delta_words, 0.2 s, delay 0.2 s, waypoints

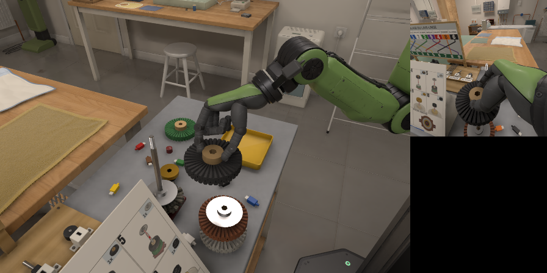R 11 348 389, -28 79 -54, -90 -3 42, 21, tips 15 22 124, 15 71 125, 7 45 63, -10 43 56. Camera 594, -1 63 78, 100 1 0

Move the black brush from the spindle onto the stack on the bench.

R right 21 down 77 near 12 cw 2 close 15t501513497i501488498m500499501r500499501
